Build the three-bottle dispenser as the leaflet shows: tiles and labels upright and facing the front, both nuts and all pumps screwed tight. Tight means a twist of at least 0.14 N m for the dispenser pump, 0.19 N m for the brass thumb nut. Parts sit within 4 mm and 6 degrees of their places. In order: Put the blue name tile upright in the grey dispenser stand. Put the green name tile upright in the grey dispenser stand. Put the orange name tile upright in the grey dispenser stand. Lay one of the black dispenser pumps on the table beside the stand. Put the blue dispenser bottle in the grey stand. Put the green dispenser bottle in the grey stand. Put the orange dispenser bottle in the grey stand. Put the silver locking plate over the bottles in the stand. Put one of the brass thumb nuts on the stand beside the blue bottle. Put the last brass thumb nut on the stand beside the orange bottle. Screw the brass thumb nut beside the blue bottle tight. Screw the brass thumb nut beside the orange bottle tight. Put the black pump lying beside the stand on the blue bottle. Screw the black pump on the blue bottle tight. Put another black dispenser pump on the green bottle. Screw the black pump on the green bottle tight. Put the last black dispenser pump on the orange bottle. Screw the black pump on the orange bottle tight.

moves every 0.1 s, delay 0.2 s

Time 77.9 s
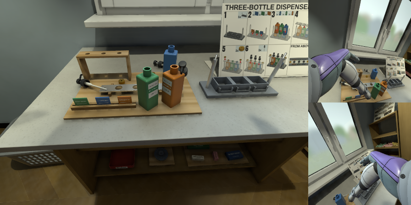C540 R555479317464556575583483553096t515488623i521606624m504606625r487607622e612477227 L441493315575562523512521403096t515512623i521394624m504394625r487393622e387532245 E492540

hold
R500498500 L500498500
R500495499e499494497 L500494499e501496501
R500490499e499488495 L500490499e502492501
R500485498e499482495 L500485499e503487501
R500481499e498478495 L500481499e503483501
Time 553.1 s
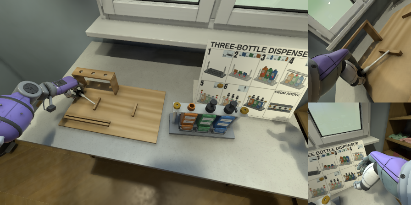C554 R620582309458578546574500568039t514520624i523574625m507574626r490540566e624537195 L412635363500595533444527422014t515475624i515435625m507456567r490459559e404578259 E503554

L501488493501500501500m500500497
L503483489502500501500m500499498r500499499
L507476486504501502500
L512470483505503503500
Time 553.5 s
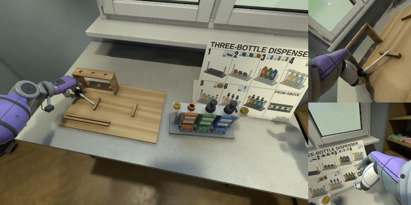C554 R620582309458578546574500568039t514520624i523574625m507574626r490540566e624537195 L412631361499594534444527422015t515475624i515435625m507456564r490458557e402577257 E503554

L518466482508504505500
L523464481510505506500
L525464480511505506500
L526464480512505507500
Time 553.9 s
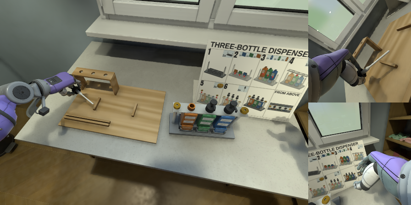C554 R620582309458578546574500568039t514520624i523574625m507574626r490540566e624537195 L418618354495590543439531427015t515475624i515435625m507455563r490458556e394571247 E503554

L527464480512506507500
L527464481511506507500
L527463480512505507500
L526464480512505507500
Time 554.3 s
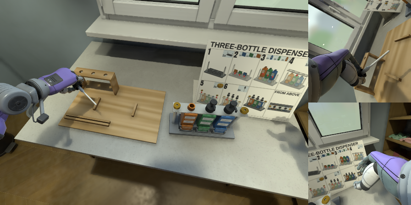C554 R620582309458578546574500568039t514520624i523574625m507574626r490540566e624537195 L429602346490581558430535438015t515475624i515435625m507455563r490458556e390567237 E503554

L526463480512505508500
L526465481512505508500
L527469482512506507500
L529473484512506507500
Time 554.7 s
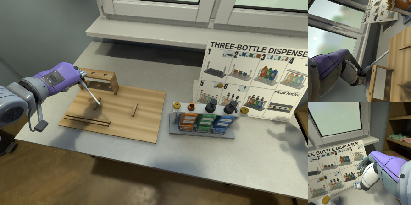C554 R620582309458578546574500568039t514520624i523574625m507574626r490540566e624537195 L440586338486568572422537450015t515475624i515435625m507455563r490458556e392570229 E503554

L532484492512505507500
L533496501512505507500e522527507
L539506502512506508500
L546510499512506508500
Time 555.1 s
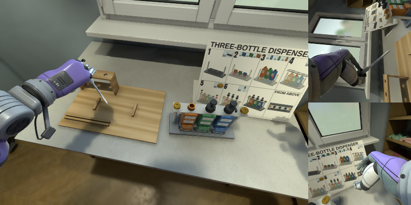C554 R620582309458578546574500568039t514520624i523574625m507574626r490540566e624537195 L453576334485552584414536463015t515475624i515435625m507455563r490458556e396576227 E503554

L551510493512505507500
R500500500 L552508488512505507500
L554506484512506507500
L553502481512506507500
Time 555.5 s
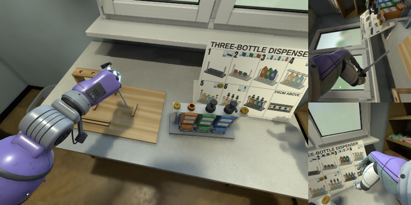C554 R620582309458578546574500568039t514520624i523574625m507574626r490540566e624537195 L473579333487535593408531475015t515475624i515435625m507455563r490458556e410590229 E503554

L551498479512506507500
L549494478512506508500
L545489479511506508500
L542486482511505507500
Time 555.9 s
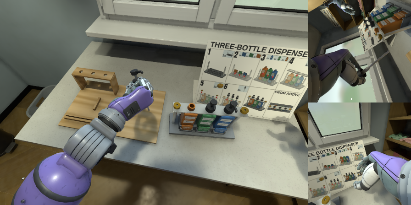C554 R620582309458578546574500568039t514520624i523574625m507574626r490540566e624537195 L495578325492516598404524488015t515475624i515435625m507455563r490458556e426599225 E503554

L542491491512505507500
L545498500512506507500
L547502505512506507500
L547502505511506507500
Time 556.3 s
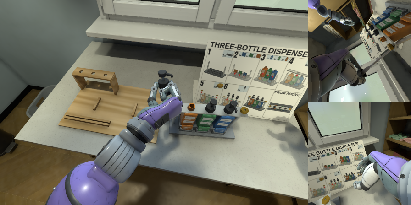C554 R620582309458578546574500568039t514520624i523574625m507574626r490540566e624537195 L514573320498499600401514498015t515475624i515435625m507455563r490458556e438603226 E503554

L540502504510505507500
L532502504508504505500
L523502503505503503500
L514501502503502502500
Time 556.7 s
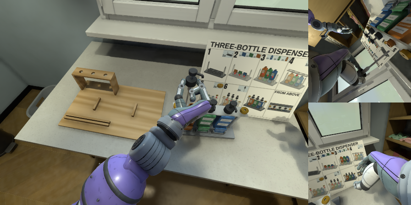C554 R620582309458578546574500568039t514520624i523574625m507574626r490540566e624537195 L533573322506483598400503506015t515475624i515435625m507455563r490458556e449605233 E503554

L506500500
L502500500501501501500
hold
hold
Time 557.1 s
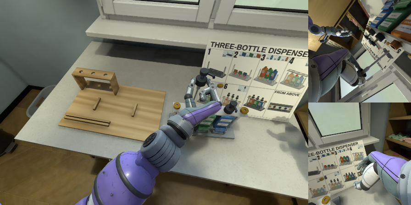C554 R620582309458578546574500568039t514520624i523574625m507574626r490540566e624537195 L538573322508479597400500509015t515475624i515435625m507455563r490458556e454605236 E503554

L500503500499500500500
L501505500498500500500
L501507500
L500508500499500501500
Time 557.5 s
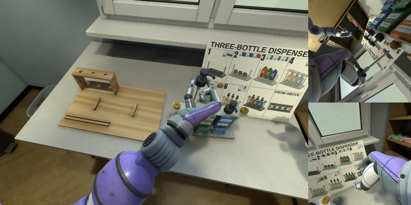C554 R620582309458578546574500568039t514520624i523574625m507574626r490540566e624537195 L539574322509479597400500509015t515475624i515435625m507455563r490458556e453605236 E503554

L500507500
L500505500
hold
hold
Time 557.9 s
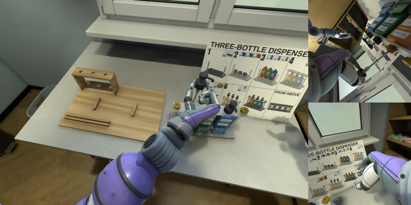C554 R620582309458578546574500568039t514520624i523574625m507574626r490540566e624537195 L539577322509481598400499509015t515475624i515435625m507455563r490458556e453605235 E503554

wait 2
Le494499508
Le487498517
L500500500e484496523
Le483495526
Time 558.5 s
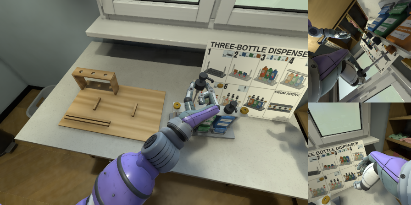C554 R620582309458578546574500568039t514520624i523574625m507574626r490540566e624537195 L539578322509481598400499509015t515475624i515435625m507455563r490458556e452605236 E503554

Le482493529
Le482490532
L500503500e487492523
L500507500e495497506
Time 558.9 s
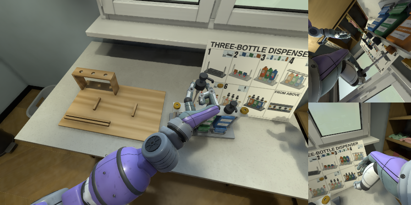C554 R620582309458578546574500568039t514520624i523574625m507574626r490540566e624537195 L539578322509481598400499509015t515475624i515435625m507455563r490458556e445603246 E503554

L500515500e501503491
L500521500e504506482
L500526500e506507477
L500529499501500499500e509506474
